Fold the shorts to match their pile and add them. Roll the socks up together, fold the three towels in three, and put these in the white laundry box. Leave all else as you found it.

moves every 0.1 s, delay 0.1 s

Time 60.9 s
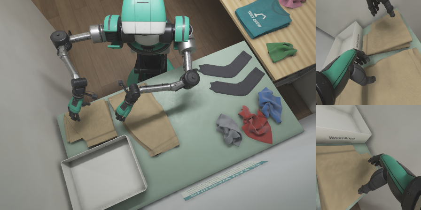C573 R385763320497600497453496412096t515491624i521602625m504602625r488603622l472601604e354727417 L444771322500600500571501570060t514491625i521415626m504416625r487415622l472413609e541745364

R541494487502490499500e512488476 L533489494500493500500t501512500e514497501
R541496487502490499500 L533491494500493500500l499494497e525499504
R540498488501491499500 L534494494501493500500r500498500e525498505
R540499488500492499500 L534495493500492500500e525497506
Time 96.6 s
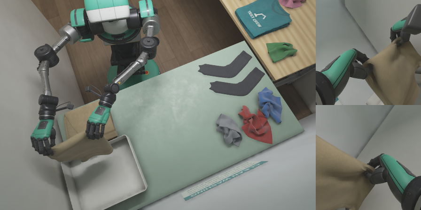C573 R380703261505562422504421438003t517543622i523562626m505561626r487557622l473556609e343719388 L424703279478562425517578560001t520454621i522436626m505440626r487446622l472445609e482717399

hold
hold
hold
R500505501501500500500 L501505502
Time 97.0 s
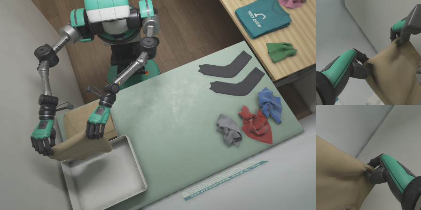C573 R380703261505562422504421438003t517543622i523562626m505561626r487557622l473556609e343719388 L424703279478562425517578560001t520454621i522436626m505440626r487446622l472445609e482717399

R501511502 L502511502501500499500
R502516502501500500500 L503515502502500499500
R501516501501500500500 L502515502
R500516501502500500500 L501516502501500500500
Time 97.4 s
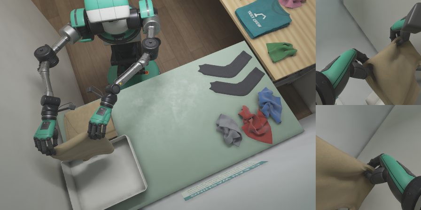C573 R381707261505563422504422437003t517543622i523562626m505561626r487557622l473556609e342721388 L425707279479563426518577561001t520454621i522436626m505440626r487446622l472445609e484719398

R500515502502500500500 L501516502502500500500
R501517502502500500500 L501517502
R500518502 L501516503502500499500
R499518502502500501500 L500518503
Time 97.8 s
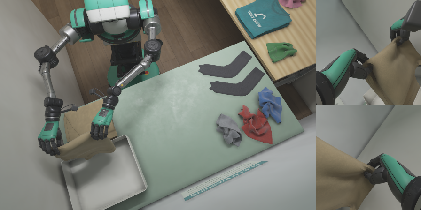C573 R381715262505565424504424435003t517543622i523562626m505561626r487557622l473556609e340723388 L425715279479565427518576563001t520454621i522436626m505440626r487446622l472445609e487722397

R498519504 L499518504501499499500e506506499
R498520505502500500500 L498520506501499500500e508507500
R497521506 L498520507502499500500
R497521508502499500500 L497521508502499500500
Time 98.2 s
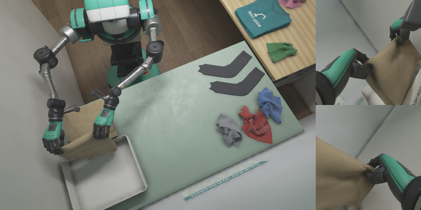C573 R380724263505567426504426433003t517543622i523562626m505561626r487557622l473556609e337726389 L425724281480567429518574565001t520454621i522436626m505440626r487446622l472445609e490725397

R496521508 L496521508502499500500
R496520508502499500500 L497520509502498500500
R497519509 L497518509502498499500
R497517509503499500500r500496499 L496516509502499499500
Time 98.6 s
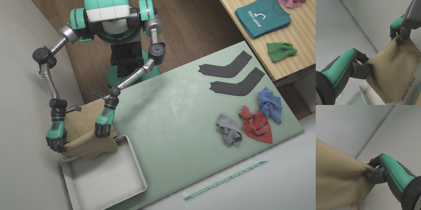C573 R379732266506569428505427432003t517543622i523562626m505561626r487557622l473556609e333730391 L423732284482569430517572567001t520454621i522436626m505440626r487446622l472445609e493730397

R496515509503499500500 L496516509503499499500
R496515510504499501500 L496515510503499499500
R496515510504499501500 L496514511503498499500e503501500
R496514511503499500500 L496514511504499499500
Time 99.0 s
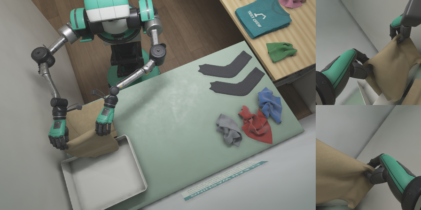C573 R378739269506572430506430429003t517543622i523562626m505561626r487557622l473556609e329732394 L422739287484572432517570570001t520454621i522436626m505440626r487446622l472445609e494733397

R495513511503499500500 L495513511504499499500
R495513512504499500500 L495513511504499499500
R495512512504499500500e491497508 L494513513503499499500
R495513513502499500500 L495512513502499500500
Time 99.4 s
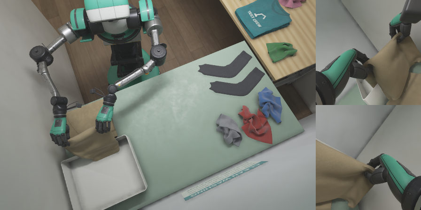C573 R376745274507575434508434425003t517543622i523562626m505561626r487556622l473556609e325733397 L420745291486575436516566574001t520454621i522436626m505440626r487446622l472445609e495734397

R495512513501498500500 L495512514501499500500
R494514515 L494512515
R493513515500498500500 L493513516
R493512516500498500500 L493513516
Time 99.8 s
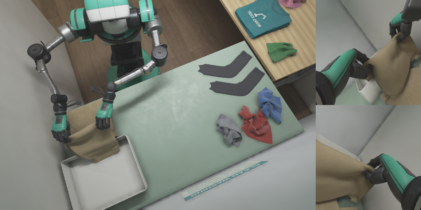C573 R374751279508576436509435424003t517543622i523562626m505561626r487556622l473556609e321734401 L418750297487577437515564575001t520454621i522436626m505440626r487446622l472445609e496737397

R493512517500498500500 L494512516500499500500
R493512518500498500500 L493512517e503504501
R493512517500498500500 L493511518e503503501
R493512517500498500500 L493511518e502505500
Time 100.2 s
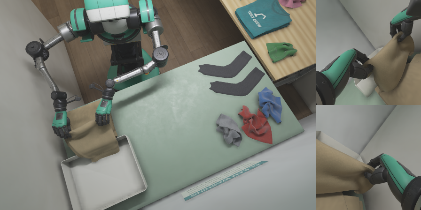C573 R371756286510576436512435425003t517543622i523562626m505561626r487556622l473556609e315736407 L415756303488577437515564575001t520454621i522436626m505440626r487446622l472445609e498740398

R493511517500498500500 L493512517e501507500
R493512517500498500500 L493512517e501507500
R493510517500498500500 L493510517e500506501
R493511517501498500500 L493510517500499500500e499506501
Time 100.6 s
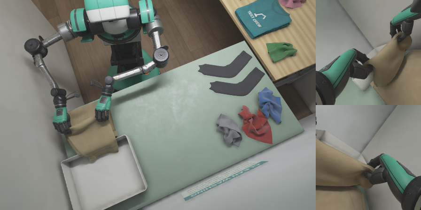C573 R367762293512576436514435425003t517543622i523562626m505560626r487556622l473556609e311738413 L411762311488577437515564575001t520454621i522436626m505440626r487446622l472445609e499742398

R493510516501498500500 L493509516e499505500
R494511515500498500500 L494511515e499506500
R494510514 L494510514501500500500e499505500
R495508514501499500500 L494508514
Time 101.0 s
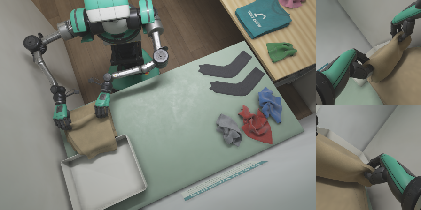C573 R365767300514576437516435426003t517543622i523562626m505560626r487556622l473556609e307739419 L409766317489577437514564575001t520454621i522436626m505440626r487446622l472445609e498745398

R494509514 L494509515501500500500
R494509514502499500500 L494509514
R494509513 L494509514501499500500
R495508513501499500500e496505513 L494508514
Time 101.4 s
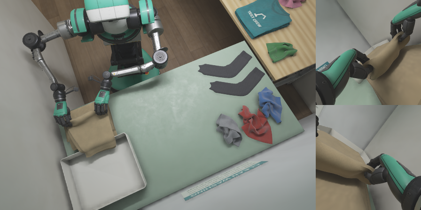C573 R362770305514577438517437425003t517543622i523562626m505560626r487556622l473556609e305739424 L406770323489577438514563576001t520454621i522436626m505440626r487446622l472445609e498747398

R495508513501498501500e497507513 L494508514501500500500
R495508512e497506512 L495508512
R496505511e498502510 L495506511501500500500
R497505510501499500500e498502509 L496506510
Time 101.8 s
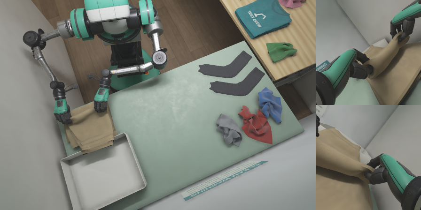C573 R360774310515578439519438424003t517543622i523562626m505560626r487556622l473556609e303741429 L404774328489578438514563577001t519454621i522436626m505440626r487446622l472445609e497749398

R498504508e498501508 L497504509501499500500
R499505508501499500500e498503507 L498505508e497500500
R499504507500499500500e499503506 L497503507
R499505509e499504506 L497503508
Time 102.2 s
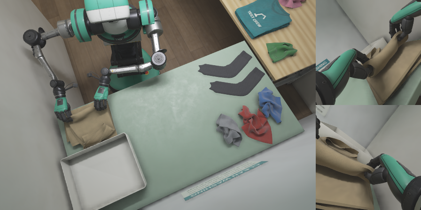C573 R359776313516579440519438424003t517543622i523562626m505560626r487556622l473556609e302742432 L403776331489579439513562578001t519454621i522436626m505440626r487446622l472445609e496750398

R499507509501499500500e498505507 L496505509501500499500
R499505508e498503507 L496505509
R498505509501498500500 L496505510
R497505510e498507511 L496505510501500500500
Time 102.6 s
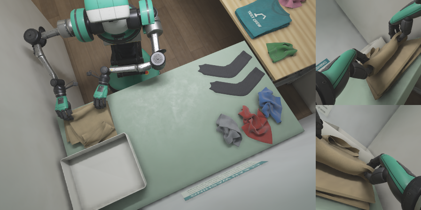C573 R357779316516579441520439423003t517543622i523562626m505560626r487556622l473556609e302743435 L401778334490579440513561578001t519454621i522436626m505440626r487446622l472445609e494751398

R497503507e499505507
L499500503
R500499500500500501500
hold
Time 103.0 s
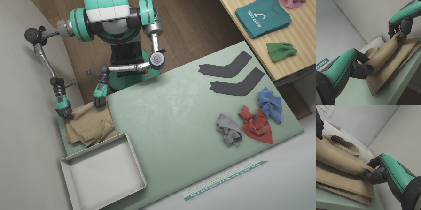C573 R356780319516579441520439423003t517543622i523562626m505560626r487556622l473556609e301745438 L400779337490580440514560579001t519454621i522436626m505440626r487446622l472445609e494752398

hold
R500500501
hold
R501501500
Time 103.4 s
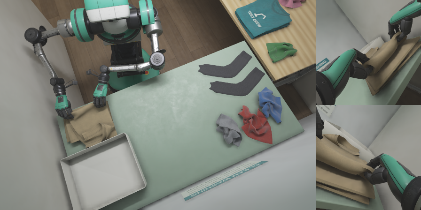C573 R356780319516580442521439423003t517543622i523562626m505560626r487556622l473556609e301745438 L400779337490580440514560579001t519454621i522436626m505440626r487446622l472445609e494752398

hold
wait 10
Rm500489495 L500500500
Rt501521489i497484493m500493496r501501500l499503500 Lt499483492i498519493m500508496r500498500l500497501
Rt499501499i498497498m500503499r501509500l500508501 Lt497503500i498505497m499497498r500488500l499489501
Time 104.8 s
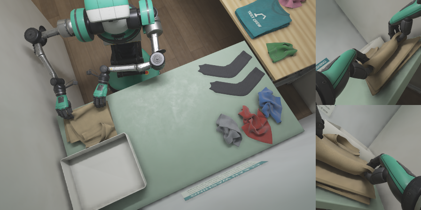C573 R356780319516580442521439423003t517543622i523562626m505560626r487556622l473556609e301745438 L400779337490580440513560579001t519454621i522436626m505440626r487446622l472445609e494752398

R500499501t498481502i499510499m500513499r501516500l499515501 Lt496522503i499492499m499488499r500483500l499484501
Rt499475502i500514500m500514500r501512499l500514500 Lt496527503i500488499m500487499r500482499l500487500
Rt499475501i500515500m500511500r500509499l501509499 Lt497526502i500486500m500488500l501491499
Rt500489500i500506500r500506499l501508499 Lt499512501i500494500l501492499
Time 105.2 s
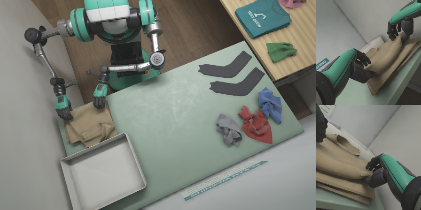C573 R356780319516580441521439423027t515528624i521570625m504571625r488570622l472570610e301745438 L400780337490580441514560579027t516472624i521430625m504430625r487430622l471430610e494752398

Rt500498500m500501500 Lt500502500i500499500m500498500
hold
Re500505502
L500499501
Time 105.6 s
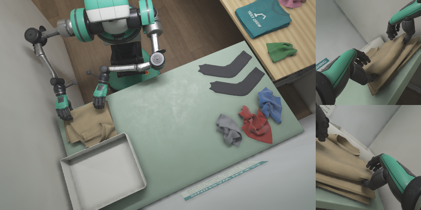C573 R356780319516580442521440423043t515518624i521576625m504576625r488576621l473578609e301745438 L400780337490580441513560579043t515482624i521424625m504424625r487425621l472422609e494752398

R500499501
hold
R500499501e500506503 L500499501
R499498501e501509503 L499498502
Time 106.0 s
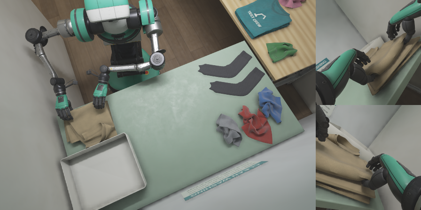C573 R356780319516580442521440423043t515518624i521576625m504576625r488576621l473578609e301746438 L400779337490580441513560579042t515482624i521424625m504424625r487425621l472422609e494752398

R499498502
L499498502
R500499502
R500498502e501507502 L500498502
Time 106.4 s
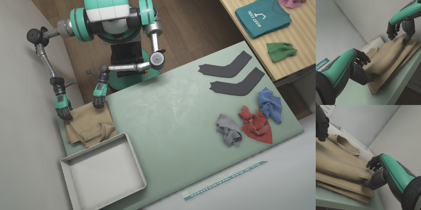C573 R356779320516580442521440423043t515518624i521576625m504576625r488576621l473578609e301749440 L400779337490580441513560579042t515482624i521424625m504424625r487425621l472422609e493751398

R499498502 L499498502
R499498502 L499498502
R499496502 L499496502
R500495503 L500494504
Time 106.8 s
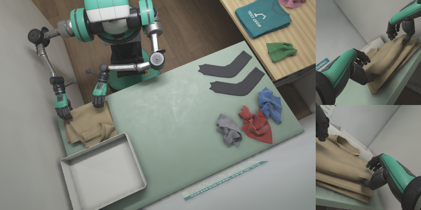C573 R355779320516580442521440423043t515518624i521576625m504576625r488576621l473578609e302751441 L400778338490580441513560579042t515482624i521424625m504424625r487425621l472422609e493752398

R500493504 L501491506
R499490506 L501489507
R499487506 L501487507
R499487506 L501486506
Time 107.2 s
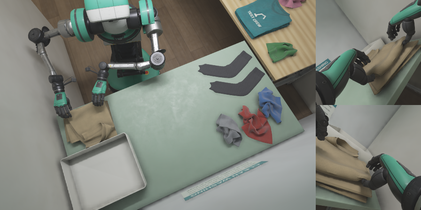C573 R355776322516580441521439423043t515518624i521576625m504576625r488576621l473578609e301752442 L400775340490580440514560579042t515482624i521424625m504424625r487425621l472422609e494751398

R500486505 L501486505e501492499
R499486504t500501500m500499500r500499500 L500488504t500498500i500501500e500492499
R499486502502500500500t500507500i500494500m500494500r500494500l500494500 L500489501502498500500t500493500i500506500m500506500r500506500l500506500e497493499
R499486501504500501500t500512500i500489500m500488500r500489500l500489500 L500491497504497499500t500488500i500512500m500511500r500511500l500511500e494494498
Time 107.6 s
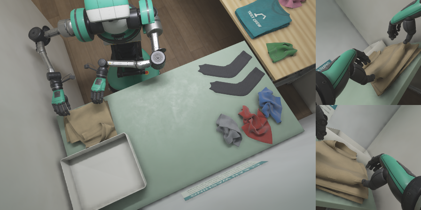C573 R354770324516580442520440423042t515519624i521575625m504575625r488575621l473578609e301752444 L400769342490580441513560579041t515481624i521425625m504425625r487425621l472422609e494748398

R498486500506500502500t500511500i500489500m500488500r500489500l500489500 L500492492506496499500t500489500i500512500m500511500r500511500l500511500
R497487499507500502500t500502500i500498500m500499500r500495500l500495500 L500493487507496499500t500499500i500502500m500501500r500505500l500505500
R497486498507500502500t501509498i499495499m500498499r500495500l500496500 L500492483507495499500t501490497i500505498m500502499r500504500l500505500
R497486499507500502500t500501500i500497500m500497500r500498500l500497500 L500493480507495499500t500499500i500503500m500503500
